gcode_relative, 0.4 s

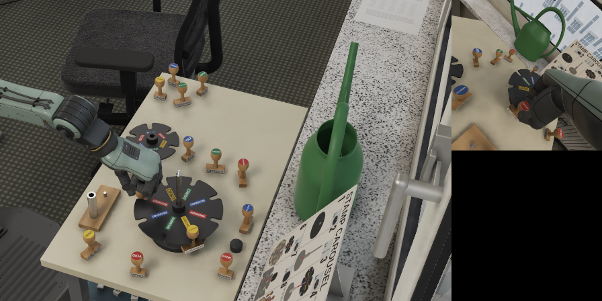R 518 66 830, 0 0 -100, 90 43 0, 10, tips 20 35 148, 21 75 150, 8 54 76, -13 51 67. Camera 1156 -827 2032, -31 64 -70, 88 47 4

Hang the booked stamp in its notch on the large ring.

G91 G1 X10.3 Y0.9 Z-6.2 A0.0 B0.1 C0.4 S0.0
